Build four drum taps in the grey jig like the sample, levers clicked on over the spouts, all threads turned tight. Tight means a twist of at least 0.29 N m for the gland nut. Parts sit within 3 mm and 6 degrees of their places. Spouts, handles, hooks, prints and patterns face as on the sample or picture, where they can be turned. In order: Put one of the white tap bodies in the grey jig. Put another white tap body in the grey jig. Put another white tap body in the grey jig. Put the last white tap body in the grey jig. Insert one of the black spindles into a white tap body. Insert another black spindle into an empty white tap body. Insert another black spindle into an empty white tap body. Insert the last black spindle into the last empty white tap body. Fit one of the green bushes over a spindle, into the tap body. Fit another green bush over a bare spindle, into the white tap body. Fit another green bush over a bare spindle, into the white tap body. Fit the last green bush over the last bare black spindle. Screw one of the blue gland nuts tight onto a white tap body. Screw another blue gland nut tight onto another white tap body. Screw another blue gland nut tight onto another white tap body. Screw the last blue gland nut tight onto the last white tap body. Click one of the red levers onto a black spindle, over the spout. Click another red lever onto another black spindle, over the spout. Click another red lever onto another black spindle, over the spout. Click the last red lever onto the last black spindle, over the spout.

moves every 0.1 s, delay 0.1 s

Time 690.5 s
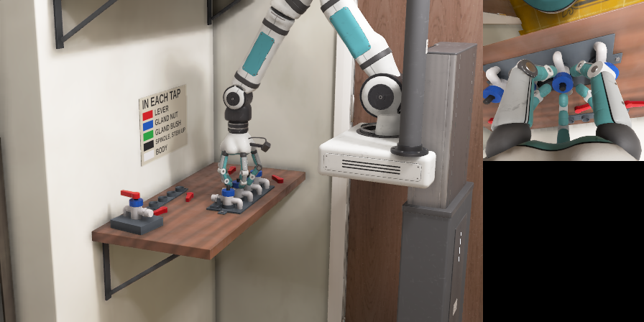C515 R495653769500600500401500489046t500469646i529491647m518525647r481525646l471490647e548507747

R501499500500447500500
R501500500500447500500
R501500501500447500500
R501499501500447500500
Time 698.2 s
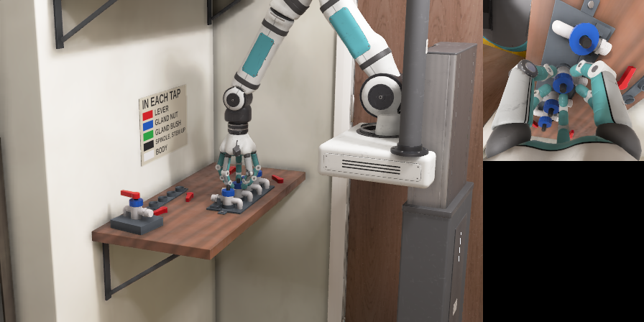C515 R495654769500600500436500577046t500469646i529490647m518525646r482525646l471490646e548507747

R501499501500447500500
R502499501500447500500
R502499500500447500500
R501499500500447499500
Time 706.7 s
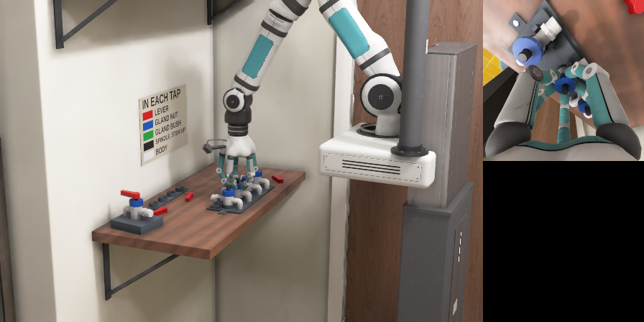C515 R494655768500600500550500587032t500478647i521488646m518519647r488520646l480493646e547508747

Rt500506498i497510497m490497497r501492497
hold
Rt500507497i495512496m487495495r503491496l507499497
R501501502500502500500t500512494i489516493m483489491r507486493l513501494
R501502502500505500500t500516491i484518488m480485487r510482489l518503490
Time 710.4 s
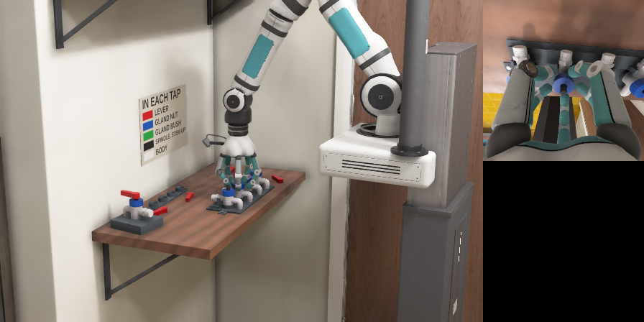C515 R495655769500600501595499531047t500469646i528489646m521524646r483527647l471490647e547507747

R501484501i501501501m498501500
R501483501m498499500
R501488500m499499500
hold
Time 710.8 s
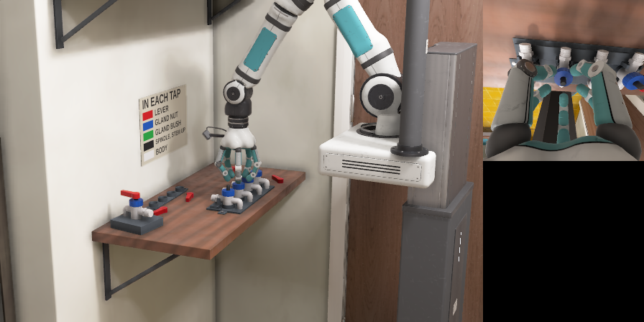C515 R495649769500600501595500531048t500468646i530490647m519525647r482526647l470490647e551505746

hold
hold
R491494504499490500500t500501500i498501500m499499500r501498500l502500500
R481489507499479500500t500504500i496501500m497497500r502496500l504501500
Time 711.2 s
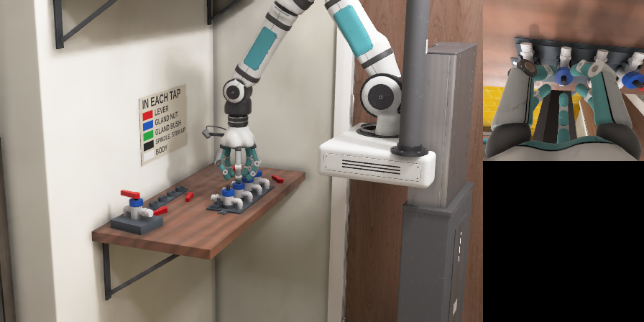C515 R494648768500600501595499533047t500468646i530490647m519525647r482526647l470490647e552504745

R473490509500471500500t500503499i495502498m497496498r503496498l505501498
R469493510500465500500t500500501i499501500m499499500r500499500l501500500
R467496511500460500500t500499500i499500500r500500501
R468499511500457500500t500503499i496501499m498497499r502497499l504501499
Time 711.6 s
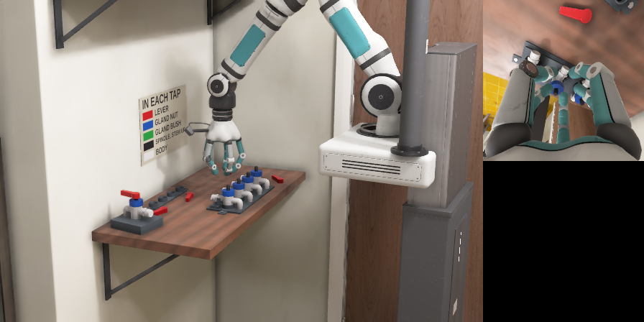C515 R481645773501600500570499572041t500471646i526492646m517522646r484523646l474491646e547507747

R469502511500456500500t500501500i499500500m500500501r500500501l500501500
R469506510500456501500t500502500i498501499m498498499r502498499l502501499
R471511509500457501500t500504499i494502498m496495498r504495498l506502498
R475515509500459500500t500499500i501500500m499500500r500499500l499500500
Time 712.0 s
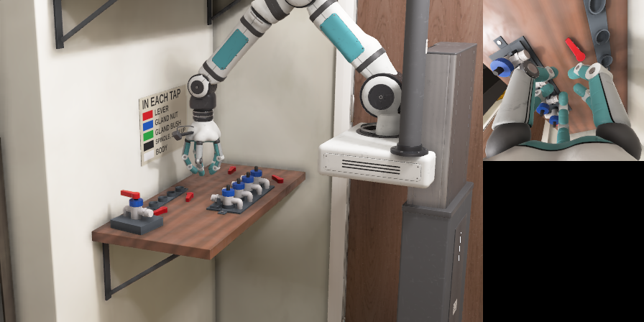C515 R467647777500600501512499599038t500472646i524492646m516521646r484522646l475492646e539514749

R480519507500463500500t500499501i503499501m501502501r499502501l498499501
R485522505500468500500
R491520503500475501500
R496516502500483501500
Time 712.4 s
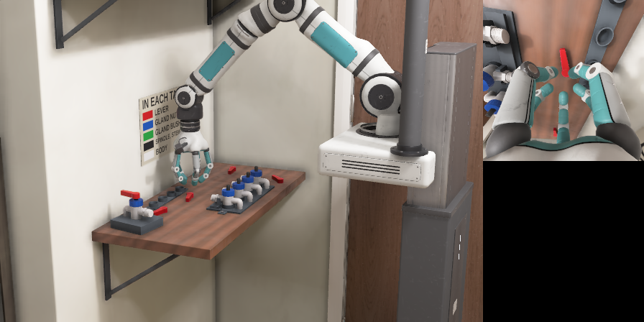C515 R459656780501600501461500592038t500472647i526492646m515522646r484522647l474492646e530523752

R499509502500490501500
R501505501500495500500
hold
hold
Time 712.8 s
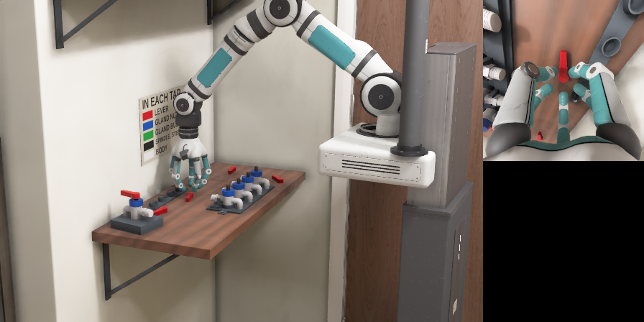C515 R458660780500600501449500586039t500472647i526492646m516522646r484522647l474491646e527527754

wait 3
R501502500
R502506500
R502509500
R501509501
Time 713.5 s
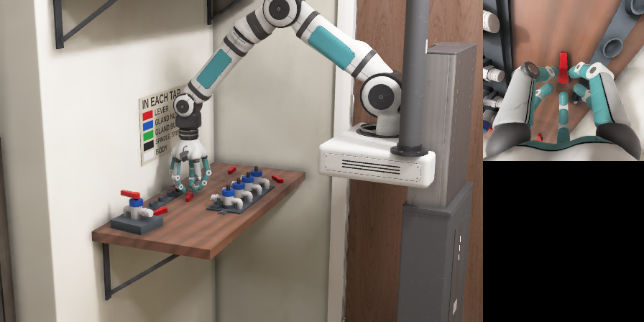C515 R458661780500600501449500586039t500472647i526492646m516522646r484522647l474491646e527527754

R501507501
R501504501
hold
R501500500
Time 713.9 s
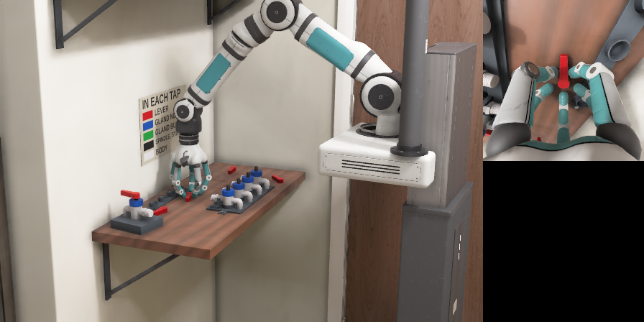C515 R458665780500600501449500586039t500472647i526492646m516522646r484522647l474491646e525529754

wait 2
Rt500503500i499500500m499499500r501498500l501500500
Rt500506500i496501500m498496500r503496500l504501500
R501500500
Rt500506500i496501500m497496500r503495500l504502500
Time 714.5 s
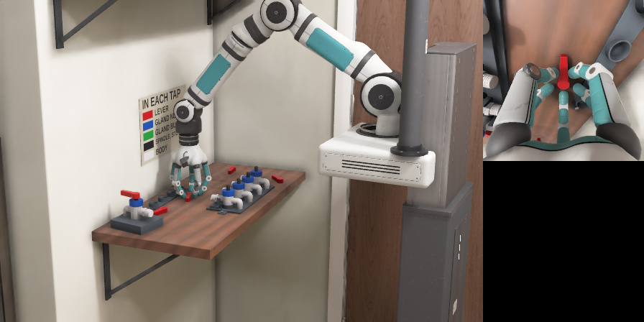C515 R458665780500600501449500586034t500476647i525492646m515520647r486520647l476492646e525530754

Rt500502500i501500500m497496500r503495500l504502500
Rt500500499i501500500m497496500r503495500l504502500
Rm497496500r503495500l504501500
Ri500499500m497496500r501499499l504501500
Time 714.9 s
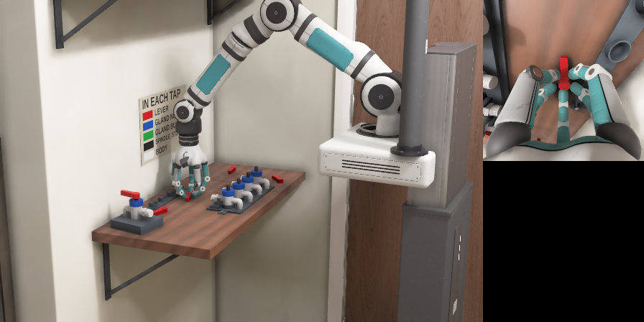C515 R458665780500600501449500586025t500478647i524493647m512516647r489516647l480494646e525530754

Rm497496500r500500499l504501500
Rm500500499l505501500
R502498501m500501499l505502500
R502495501t500503499i496501498m496495497r503496498l504501498
